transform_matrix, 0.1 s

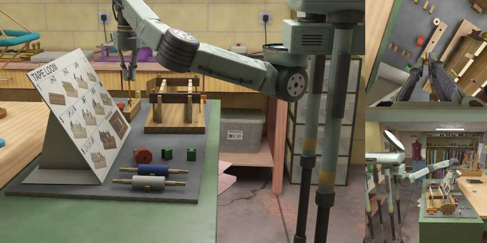R 727 -133 1022, 3 -9 -100, -86 -50 2, 10. Base. Camera 400 1306 1306, 9 -95 -29, -100 -10 0
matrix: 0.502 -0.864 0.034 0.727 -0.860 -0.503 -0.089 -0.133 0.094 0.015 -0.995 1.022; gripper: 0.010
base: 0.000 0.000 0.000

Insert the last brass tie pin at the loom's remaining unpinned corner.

matrix: 0.502 -0.864 0.035 0.726 -0.859 -0.503 -0.093 -0.133 0.098 0.017 -0.995 1.050; gripper: 0.006
